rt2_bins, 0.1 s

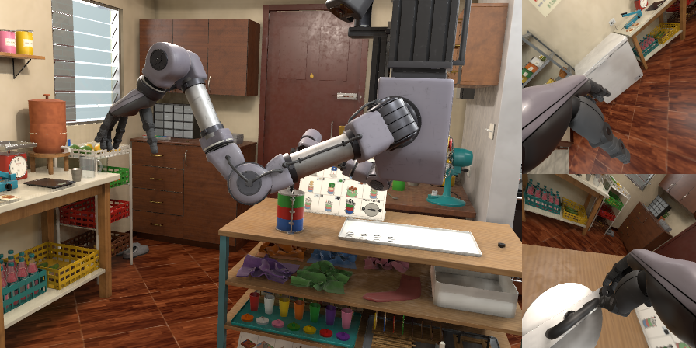R 524 -558 970, 0 1 -100, 81 -58 0, 18, tips 15 30 124, 22 63 125, 5 63 125, -12 42 56, -27 39 52. L 593 425 1214, 0 0 -100, -100 0 0, 96, tips 15 12 123, 26 -105 124, 5 -106 125, -16 -106 122, -40 -102 103. Base. Camera -90 1323 1357, 36 -91 -18, -93 -38 4

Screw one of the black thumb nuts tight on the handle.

0 128 128 128 128 129 126 249 128 128 128 128 127 128 128 128 128 128 128 128 128 128 128 128 128 128 128 128 128 0 128 128 128 128 128 128 128 128 128 128 128 128 128 128 128 128 128 128
